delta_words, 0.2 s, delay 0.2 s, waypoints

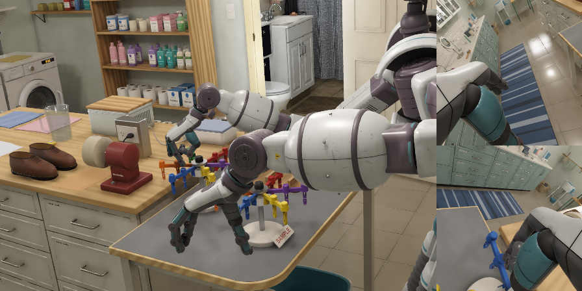R -196 750 1886, 1 100 -1, -99 1 -11, 0, tips 30 54 100, 26 60 153, 9 55 93. L -68 618 1066, 0 100 0, 94 0 -33, 119, tips 21 14 152, 30 -130 154, 6 -130 154. Base. Camera 952, -3 35 94, 100 9 0

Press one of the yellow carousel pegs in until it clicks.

R up 9 tipaway 0t501500500i500500500m500500500 L right 1 up 1 tipaway 0 B500500500
